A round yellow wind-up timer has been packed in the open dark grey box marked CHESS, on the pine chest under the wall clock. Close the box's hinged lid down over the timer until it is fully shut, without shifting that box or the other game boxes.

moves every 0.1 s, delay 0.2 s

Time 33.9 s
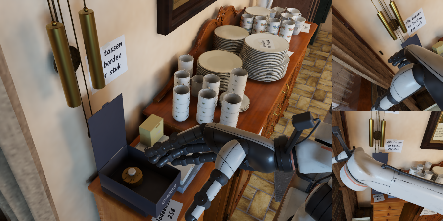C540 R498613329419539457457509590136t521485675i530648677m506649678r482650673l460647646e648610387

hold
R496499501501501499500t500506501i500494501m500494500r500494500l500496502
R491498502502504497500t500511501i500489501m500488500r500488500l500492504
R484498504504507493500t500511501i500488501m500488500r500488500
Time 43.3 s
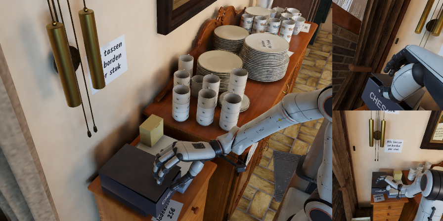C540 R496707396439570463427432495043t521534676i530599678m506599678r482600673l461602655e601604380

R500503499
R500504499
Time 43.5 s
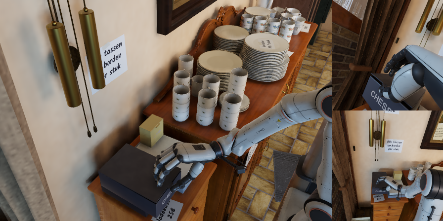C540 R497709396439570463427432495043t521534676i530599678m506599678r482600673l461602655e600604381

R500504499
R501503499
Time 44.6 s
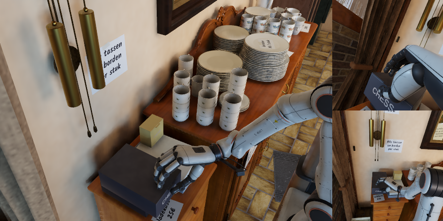C540 R497711395439570463426432495046t521533676i530600678m506600678r482601673l461604655e599605383

R521468493t500482500i500517500m500517500r500517500l501512500
R521460494500498499500t500482500i500517500m500517500r500518500l501511498
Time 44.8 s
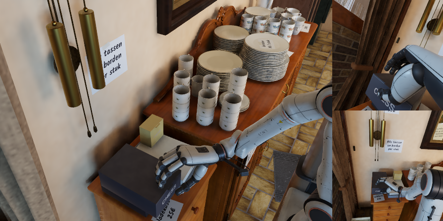C540 R500709394439570463427432494066t521523676i530611678m506610678r482611673l461614655e602604380

R519456496t500482500i500516500m500517500r500517500l500513495
R515456497499498499500t500484500i500516500m500517499r500515499l499515493
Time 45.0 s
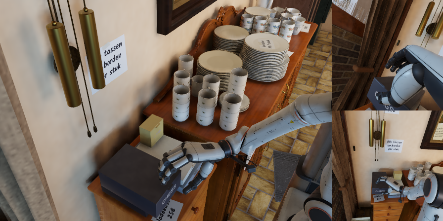C540 R505702393439570462426433494088t521512676i530622678m506622678r482622673l461625655e609602372

R511461498499498499500t501486500i500512500m500516500r500512500l499513494
R509467499t500490499m500511500r500510500
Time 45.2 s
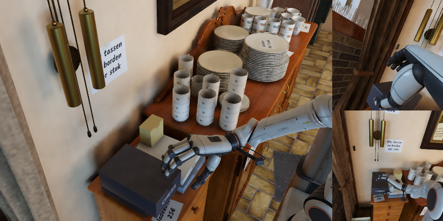C540 R509693392440570462426433493112t521500676i530633678m506633678r482634673l462630654e616601363

R506476499i500505499r500507500l499508496
R504484499l499508496
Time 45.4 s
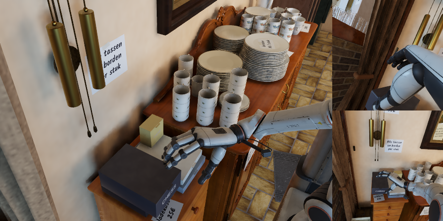C540 R512684392441570461426433492133t521490676i530644678m506644678r482643673l462637651e621601356

R502492499l498508496
hold
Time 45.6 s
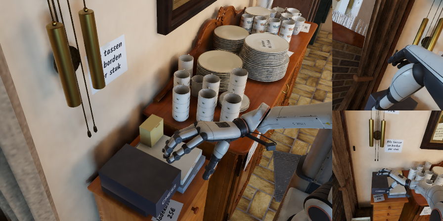C540 R514678392441571461426434492136t521485675i530646678m506649678r482648673l462639650e624602352

hold
hold
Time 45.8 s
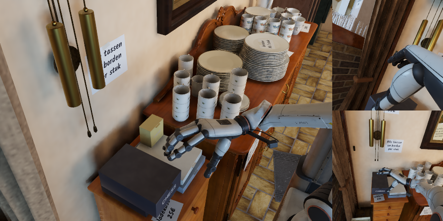C540 R514676391441571460426434492136t521484675i530647678m506649678r482650673l461645647e625602350

hold
hold
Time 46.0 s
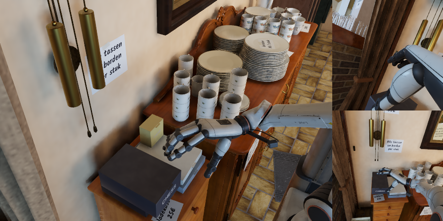C540 R514677391441570460426434492136t521484675i530647678m506649678r482650673l460647646e625602350

hold
hold
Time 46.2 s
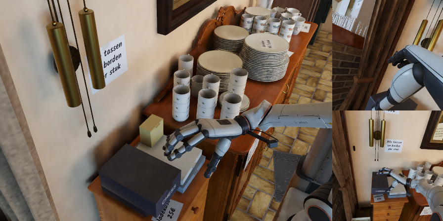C540 R514677391441570460426434492136t521484675i530647678m506649678r482650673l460647646e625602350

hold
hold
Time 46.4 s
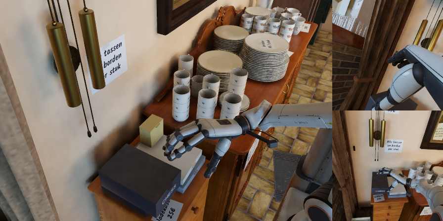C540 R514677391441570460426434492136t521484675i530647678m506649678r482650673l460647646e625602351

hold
hold
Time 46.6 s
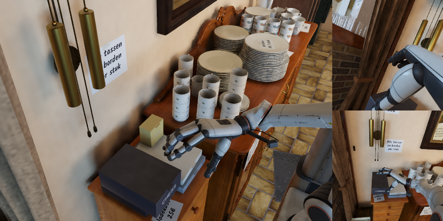C540 R514677391441570460426433492136t521484675i530647678m506649678r482650673l460647646e625602351

hold
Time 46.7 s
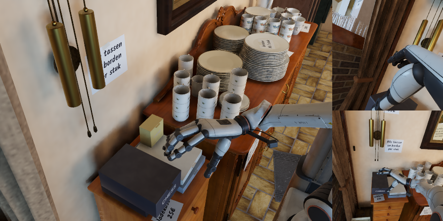C540 R514677391441570460426433492136t521484675i530647678m506649678r482650673l460647646e625602351

hold
hold
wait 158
done
